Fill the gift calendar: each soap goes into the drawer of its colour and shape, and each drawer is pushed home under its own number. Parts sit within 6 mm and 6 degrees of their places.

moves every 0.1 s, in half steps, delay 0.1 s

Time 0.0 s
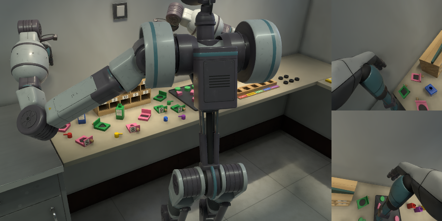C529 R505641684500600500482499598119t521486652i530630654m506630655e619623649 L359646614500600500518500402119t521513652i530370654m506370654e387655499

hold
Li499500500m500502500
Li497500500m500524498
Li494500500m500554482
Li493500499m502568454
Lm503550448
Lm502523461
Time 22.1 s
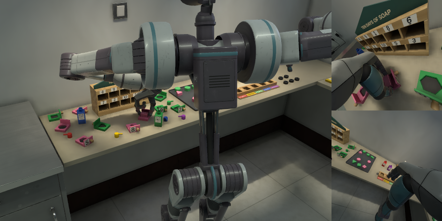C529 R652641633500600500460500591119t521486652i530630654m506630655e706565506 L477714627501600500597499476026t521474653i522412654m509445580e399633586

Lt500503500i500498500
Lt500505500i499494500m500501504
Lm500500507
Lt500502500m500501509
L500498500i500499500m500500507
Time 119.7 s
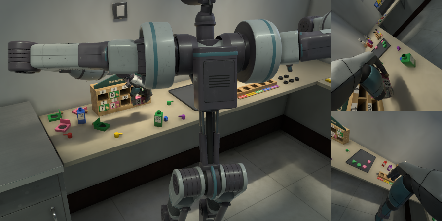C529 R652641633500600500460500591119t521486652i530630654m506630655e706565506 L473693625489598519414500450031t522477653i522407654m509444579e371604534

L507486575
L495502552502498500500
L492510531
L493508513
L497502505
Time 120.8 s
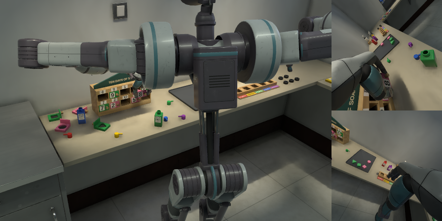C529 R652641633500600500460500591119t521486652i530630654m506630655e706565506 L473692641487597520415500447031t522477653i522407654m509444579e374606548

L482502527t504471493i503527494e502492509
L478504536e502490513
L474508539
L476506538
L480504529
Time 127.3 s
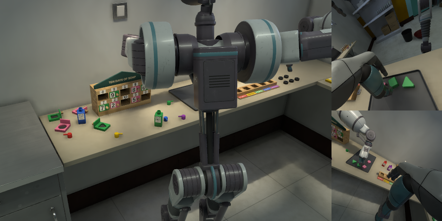C529 R652641632500600500460500591119t521486652i530630654m506630655e706564506 L569706670500600500423500564023t521472653i522412655m509446593e464622630

hold
hold
L498506498
L497516493
L496530491500502500500
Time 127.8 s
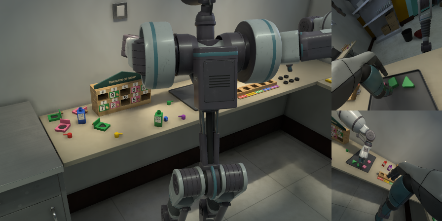C529 R652641633500600500460500591119t521486652i530630654m506630655e706564506 L569707670500600500423500564023t521472653i522412655m509446593e464623630

L498538491i500502500
L499534496t500496500i500505500e505516497
L500526498t500495500i501506500e504510499
L500514500t500495500i501506500e502504498
Lt500495500i501506500
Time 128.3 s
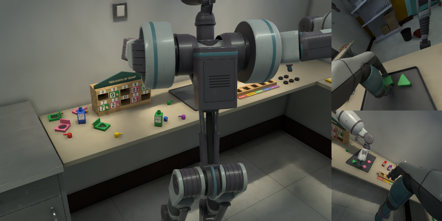C529 R652641633500600500460500591119t521486652i530630654m506630655e706565506 L569715669500600500424500564017t521469653i523417655m509446593e465627629

Lt500496499i500505499
Lt501490498i501511497m500500497
Lt502483496i503517495m500501496
Lt502482495
Lt502481495i503518495m500500496
Lm500500496
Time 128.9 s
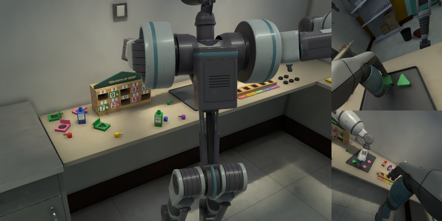C529 R652641633500600500460500591119t521486652i530630654m506630655e706564506 L569715669500600500424500564014t521467653i524419655m509447589e465627629

Lm500500496
L500490500m500500496
L498474498
L487460493m500500496
L471452484e454470497
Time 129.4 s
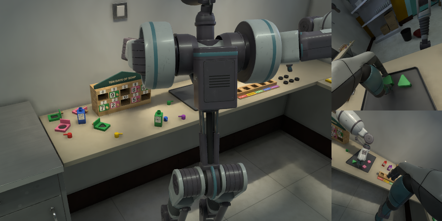C529 R652641633500600500460500591119t521486652i530630654m506630655e706564506 L569713669500600500424500564014t521467653i524419655m509446583e464626629

L444458472500494500500m500499497e425468489
L423472460498490500500e401474476
L402490449498482500500e380482459
L391494445498474498500m500499499e367482444
L385498442498466498500e359480430
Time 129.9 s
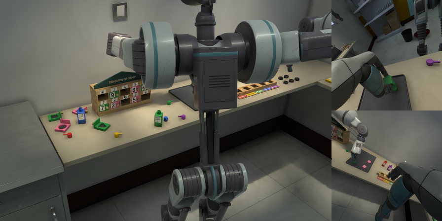C529 R652641633500600500460500591119t521486652i530630654m506630655e706565506 L553705660499600501419499559014t521467653i524419655m509445580e443619625

L386500438498460500500e361480421
L388502438498456500500e367478410
L388498440498454500500e375474401
L385498442498452500500e383470392
L386502440498452500500e391474384
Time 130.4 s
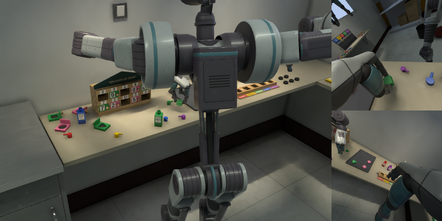C529 R652641633500600500460500591119t521486652i530630654m506630655e706565506 L524704645500600501403500526014t521467653i524419655m509445579e408613603

L388500440500454500500e399474377
L388500440500454500500e408476369
L388500438498454502500e418480361
L387498442498454502500e426480352
L388500440498454500500e440484347
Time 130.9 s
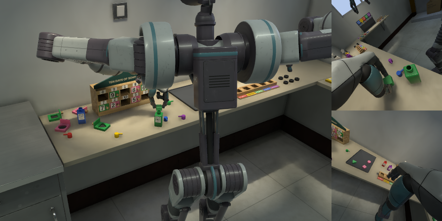C529 R652641633500600500460500591119t521486652i530630654m506630655e706564506 L491704627500600500402500479014t521467653i524419655m509445579e378605561

L388502440500454500500e449486341
L388500440500454502500e460484337
L390502441500454502500e474486339
L390500441500454502500e484482338
L388500440500454502500
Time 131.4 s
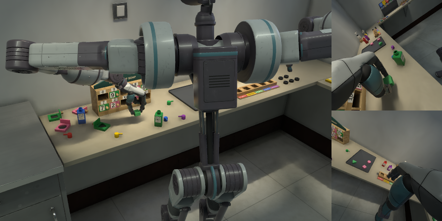C529 R652641633500600500460500591119t521486652i530630654m506630655e706564506 L465704613500600500417500444014t521467653i524419655m509445579e370602527

L388500440500452502500t503482496
L388500440500452500500
L388500440500454500500
L387500442500454502500e533482370
L387500444500454502500e539488379
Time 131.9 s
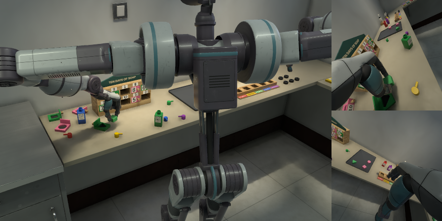C529 R652641632500600500460500591119t521486652i530630654m506630655e706565506 L435704597501600500449501414014t522467653i524419655m509445579e373596487

L388500447500454502500e540488392
L390502457498456502500e536494413
L393500476500458502500e529502437
L395500497500460502500e518510463
L399500516500462502500e507518487
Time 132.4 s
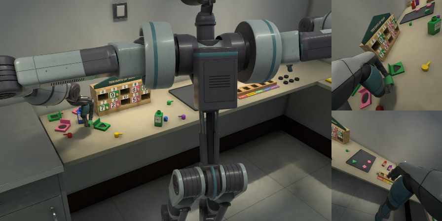C529 R652641632500600500460500591119t521486652i530630654m506630655e706565506 L406704585500600500487500401014t522467653i524419655m509445579e382594462

L402500539500462502500e494526511
L406502560500460502500e482532537
L407498577500458502500e473530560
L407500585500460502500e468522577
L406496591502466502500
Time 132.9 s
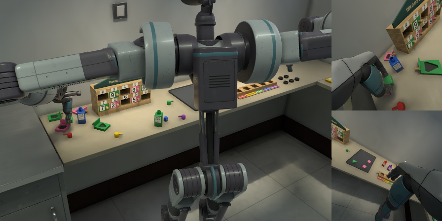C529 R652641632500600500460500591119t521486652i530630654m506630655e706565506 L381705595501600499523499403014t522467653i524419655m509445579e380600467

L406500591499474504500
L415502585499482504500
L426504575502488502500
L448508553
L474510529
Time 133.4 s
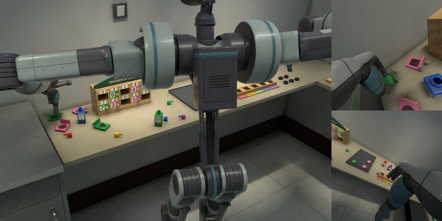C529 R652641633500600500460500591119t521486652i530630654m506630655e706565506 L357705616501600500544499410014t522467653i524419655m509445579e372600489

L491510513
hold
hold
hold
L500512502500500502500
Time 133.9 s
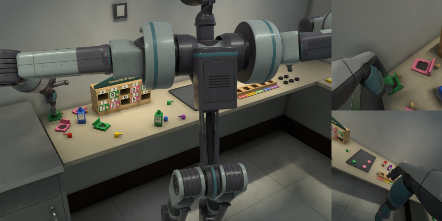C529 R652641632500600500460500591119t521486652i530630654m506630655e706565506 L354707620500600500545500410014t522467653i524419655m509445579e371599495

L500524502500498502500
L500530502500498502500
L500528502t502486497i501514497
L502524502t501495499i501505499
L502518500t500501500i501500500
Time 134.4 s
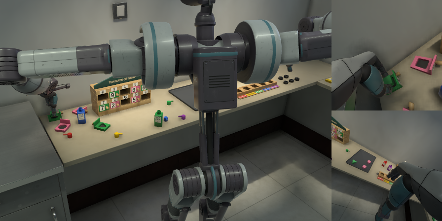C529 R652641633500600500460500591119t521486652i530630654m506630655e706565506 L353712621499600500545500411014t522467653i523419655m509445579e371599498

Li501500500
L500504500t500501500i500499500
L500502500
Lt500502500i499497500
Lt500506499i499492499m500501504
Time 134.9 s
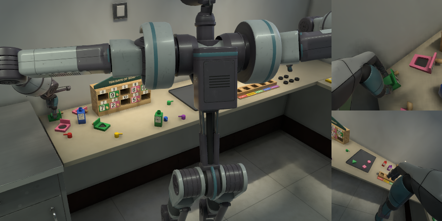C529 R652641632500600500460500591119t521486652i530630654m506630655e706565506 L354714621499600500545501411018t522469654i524418655m509445579e370599500

Lt500507500i498491499m500501508
Lt500503500i499495499m500502509
L500498500t500499500m500500508
L500486498t500498500i500502500m500500506
L502472498t500501500i500499500
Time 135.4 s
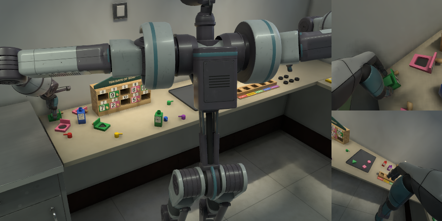C529 R652641633500600500460500591119t521486652i530630654m506630655e706565506 L354715621499600500545500411026t522474653i522410654m509447588e370599500

L512456490496500507500t499506500i499495500m500500503
L526446481493500515500t499509500i499491500
L537454471490502520500t500511500i500489500
L541470470488502520500i500492500
L532488484490502518500
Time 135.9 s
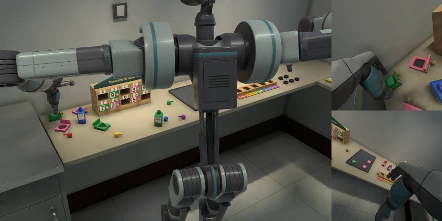C529 R652641632500600500460500591119t521486652i530630654m506630655e706565506 L358704617490599496545501411037t521481653i521402654m509446593e372599492

L519498508493500515500t500502500
L508514532491502516500
L502524549488502520500
L501528547491502516500
L503524535494500511500
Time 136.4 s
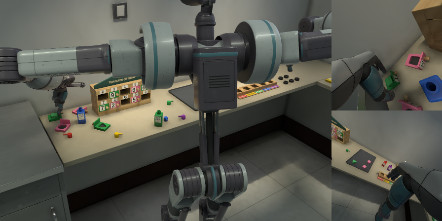C529 R652641632500600500460500591119t521486652i530630654m506630655e706565506 L362704620474596488544500410044t521486653i521398654m509446593e370599501

L501514516
hold
L498500498
hold
hold
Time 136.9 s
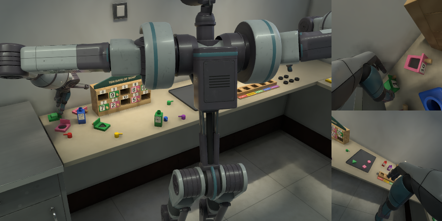C529 R652641632500600500460500591119t521486652i530630654m506630655e706565506 L362708624469594485544500410044t521486653i521398654m509446593e369599510

hold
L500512502
L500524500
L500538500
L500542502t500498500i500502500
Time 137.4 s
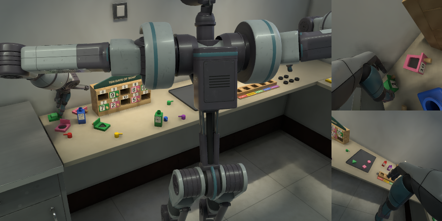C529 R652641632500600500460500591119t521486652i530630654m506630655e706565506 L362710624469594485544500410044t521486653i521398654m509446593e369599511

L502536502500502502500t500494500i500505500
L502524500t500491500i500509500
L500512500t500489500i500511500
Lt500499500i500502500
Lt501491499i501509499m500500498
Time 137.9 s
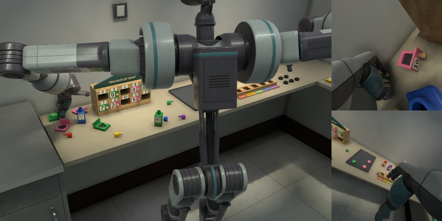C529 R652641633500600500460500591119t521486652i530630654m506630655e706565506 L362718625468594485543500410033t521479653i521406655m509446593e369601516

Lt502480496i503520496m500501496
L500500500t503472494i504527494
Lm500500496
Lt502472494i504528494m500500496
Lm500500496
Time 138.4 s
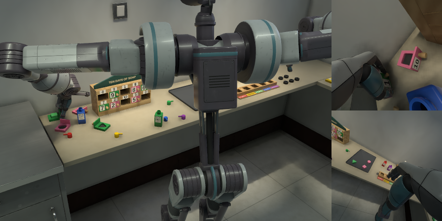C529 R652641633500600500460500591119t521486652i530630654m506630655e706565506 L362718625468594485543500410030t521477653i522407654m509447589e369601516

Lm500500496
Lm500500496
L500498500
L502484498m500500496
L506468493
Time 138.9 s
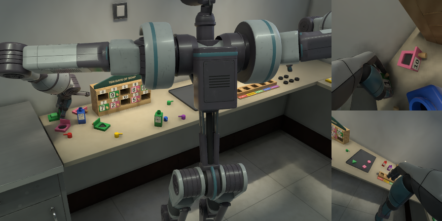C529 R652641633500600500460500591119t521486652i530630654m506630655e706565506 L362717625468594485543500410030t521477653i522407654m509447582e369601515

L520448473500502500500
L538436453500508500500m500498498
L557430432500520500500
L568434416500532500500
L574444407500540498500e532498353
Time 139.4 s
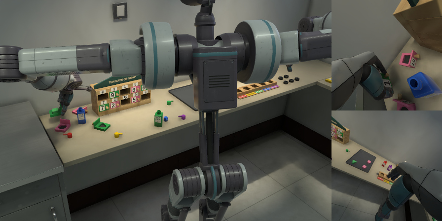C529 R652641633500600500460500591119t521486652i530630654m506630655e706565506 L369704616467594487537500407031t521477653i522407654m509445579e370599499

L577458405500544498500e542496355
L576474407500544498500e547492371
L571488412498542498500e547486391
L561494431498536498500
L555500452498530498500
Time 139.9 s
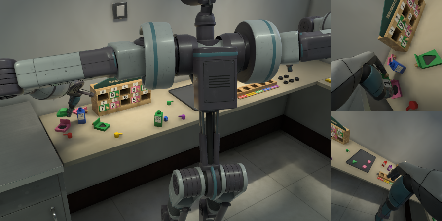C529 R652641632500600500460500591119t521486652i530630654m506630655e706565506 L388694593465594501500501400031t521477653i522407654m509445579e381597464

L552502476498528498500
L554498497498526498500
L556496518498528500500
L558496536500530500500
L570494557500534498500e468504569
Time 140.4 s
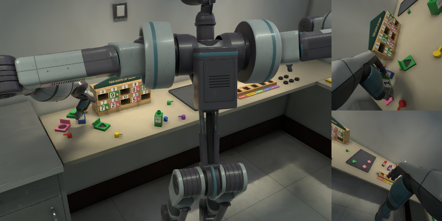C529 R652641632500600500460500591119t521486652i530630654m506630655e706564506 L403694588466594509474500403031t521477653i522407654m509445579e383592460

L582494570498538498500e461510590
L598492577498544500500e458514606
L611492578500548500500e462518617
L620492573500548498500e468524624
L622488570500546498500e474526627
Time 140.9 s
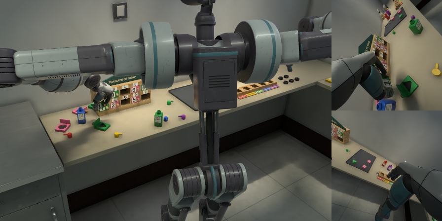C529 R652641633500600500460500591119t521486652i530630654m506630655e706564506 L426692606472594520441499419031t521477653i522407654m509445579e374595484

L621490568500544498500
L614492570500538498500
L593500566500526498500
L566506558500514500500
L532510541
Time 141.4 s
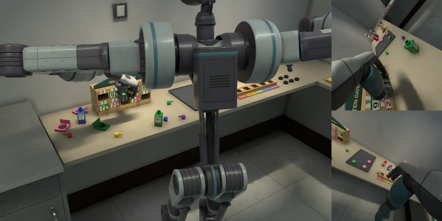C529 R652641633500600500460500591119t521486652i530630654m506630655e706564506 L456690625481594528417500444031t521477653i522407654m509445579e369602519

L507512526
L494510511
hold
hold
hold
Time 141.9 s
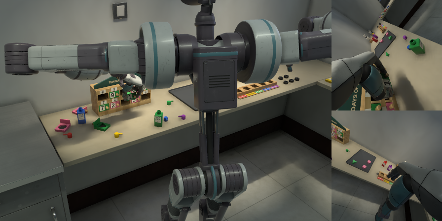C529 R652641632500600500460500591119t521486652i530630654m506630655e706564506 L460692631481594529416500446031t521477653i522407654m509445579e370604528

hold
L495500505507502504500
L490502510511506504500
L484502517509504504500
L480502527
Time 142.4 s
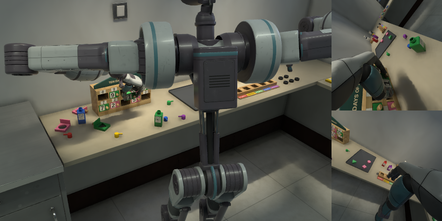C529 R652641633500600500460500591119t521486652i530630654m506630655e706564506 L459692633480592533415500448031t521477653i522407654m509445579e370604527

L478504536e502494519
L476506540
L476504538
L480504529
L489502516
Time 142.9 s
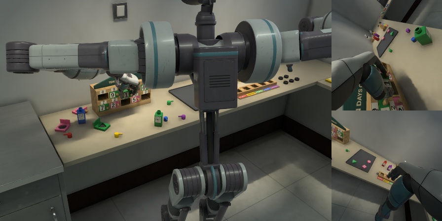C529 R652641632500600500460500591119t521486652i530630654m506630655e706564506 L453693641480592534414501448031t522477653i522407654m509445579e370603531

L494502507
hold
hold
hold
L498502502t501485498i502514498
L497502504t499500500i500501500
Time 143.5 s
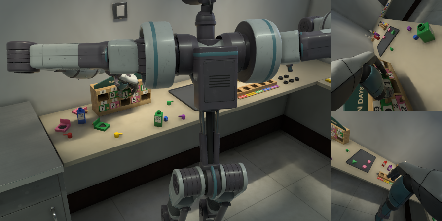C529 R652641632500600500460500591119t521486652i530630654m506630655e706564506 L452694643480592535415501448031t522477653i522407654m509445579e371603532

Lt500501500i500499500
L500502502
L502502500t500501500i500499500
L503502495
L509502484502502500500t499505500i500496500m500500501
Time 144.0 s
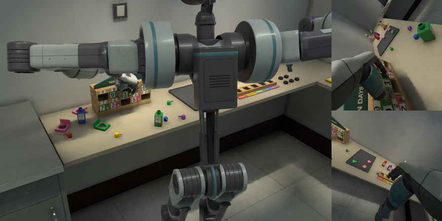C529 R652641633500600500460500591119t521486652i530630654m506630655e706564506 L452694643479592535415501448035t522480653i522405655m509445579e371604532

L515502477504504501500t499506500i500494500m500501507
L520500480504506503500t500504500i500495500m500502509
L525500489504506503500t500496500i500502500m499501513
L528502502504506503500t500494500i500506500
L528502512504506503500t500494500i500505500m500499505
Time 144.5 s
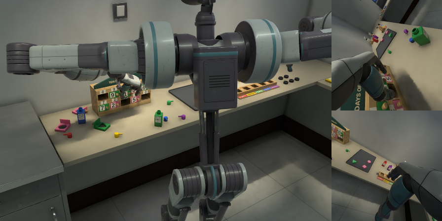C529 R652641632500600500460500591119t521486652i530630654m506630655e706564506 L457694639479590538413501451038t522482653i522401655m508447590e370605531

L519500518504506503500t500495500i500505500
L506500520504504503500i500505500
L494500521t500497500
L488500520t500498500i500503500
L481500521t499488498i502511498m500500497
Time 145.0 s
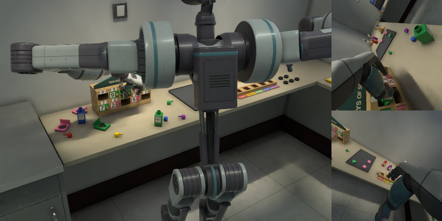C529 R652641632500600500460500591119t521486652i530630654m506630655e706564506 L459694644479589541411500454028t524476654i522409655m509446593e371606536

L481500521t499480496i503519496m500501496e499488506
L486500518t499480496i503519496
L491500514t495508501i498492502m500500503
Lt494515502m500500503
Lt493517502
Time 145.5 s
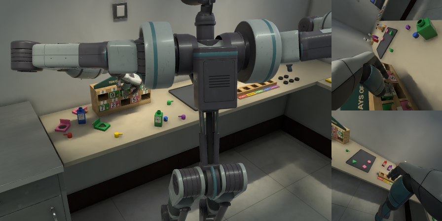C529 R652641632500600500460500591119t521486652i530630654m506630655e706564506 L456694648479589541411500454018t525469653i523415654m509446592e372605538

Lt493513501m500499501
hold
Lt494506500i500499500
Lt495503500
Ri499500500m500492500 Lt495502500
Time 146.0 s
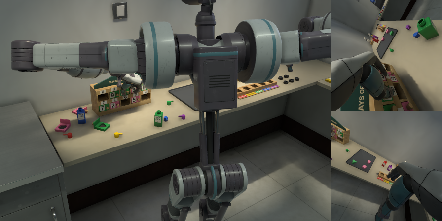C529 R652641632500600500460500591119t521486652i530630654m506630655e706564506 L456694648479589541411500454031t522479654i522410655m509445593e372605538

Ri496500500m500468494 Lt495501500
Ri493500499m501438471 Lt495500500
Ri493500499m502435445 Lt495499500
Rm502459451 Lt495499499
Rm502485471 Lt495499499
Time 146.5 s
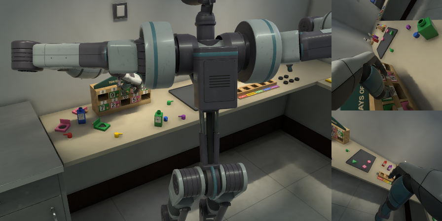C529 R652641632500600500460500591089t521486652i523629653m507561615e706564506 L456694648479589541411500454029t521477654i522410655m509445593e372605538

Rm501497491 Lt495498499
Rm501499493
hold
Lt496498499
Lt496497499
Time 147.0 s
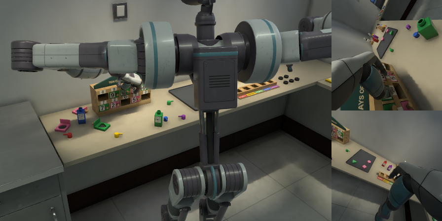C529 R652641632500600500460500591086t521486652i522629653m509555593e706564506 L456694648479589541411500454028t521476653i522410655m509445593e372605538

hold
R493504503t500503501i500490502 L500498498
R480514508t500506501i500487502 L507492485t496498500
R458528514500494500500t500509501i500485501 L505482466
R432546523500486500500t500510500i500488500 L491468445498498500500t502500501
R410560531500476500500t500510500i500489500 L472456429496494497500t504501501
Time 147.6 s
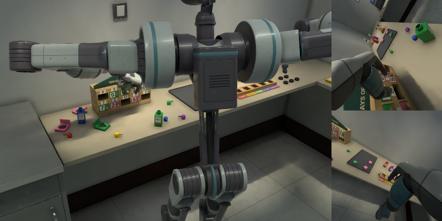C529 R646645635500600500457500590071t522494653i522614654m509555593e707565510 L457692643479589541411500454025t517473653i522410655m509445593e371604535

R397570536500466500500t500511500i500490500e527560620 L452450423495488495500
R392572537500460500500t500511500i500489500e521572629 L435452419491482494500t502501500
R390572537500458500500t500512500i500489500e511578635 L422460415487474493500
R392572537502458500500t500512500i500489500e501582633 L415468409487470491500
R390572537502456502500t500512500i500495500 L409474406486470491500
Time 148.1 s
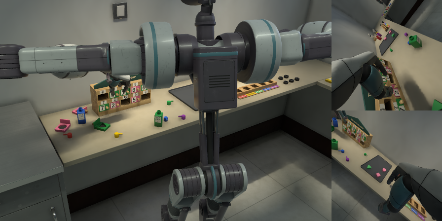C529 R619663644500600499430501572046t522510653i522598654m509555593e712580541 L442680622477592531419500441027t521474653i522410655m509445593e370598505

R392572537500456502500t500511500i500496500 L407478403486470489500e536482352
R393572535500458500500t500499500 L408480402488470489500e547482350
R392572537500458500500t500508499i501487498m500500498 L410482400488468487500e556484354
R392570537502458500500t499500500i500499500m499500500 L415480395488468487500e565478360
R390572537502458500500t500504500 L422480390490470488500e576478371
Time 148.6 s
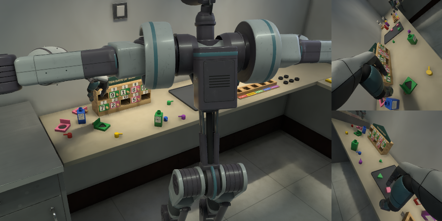C529 R591682654500600499408500539030t521521653i522587654m509555592e706605576 L418675595481597516439501421027t521475653i522410655m509445593e380592466

R391574535500458500500t500504500i500499500 L427482389490470488500e583482376
R395570536500460500500t502516498i502486498m500500497 L426480391491470486500e584482387
R399568534502466500500t500501500i499501500m501500500 L426482393491470486500e584486399
R410558533502476500500t500498501i499506501m500500501 L424480393493470486500e586490409
R432544521t499493501m500500502 L422482394493470486500e584494421
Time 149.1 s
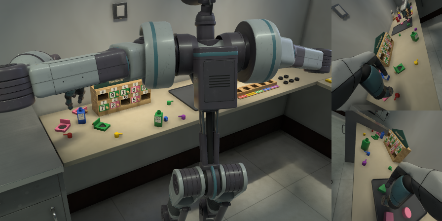C529 R563701663500600500400500506020t522530652i523584654m509555592e685627605 L400670566490599504462500407027t521475653i522410655m509445593e402588434

R461526512502496500500 L421482396495472487500e577498434
R485510505502500500500 L425482399496478489500e568504447
L433484411497486493500e553506460
L452490437496492497500
L470494465
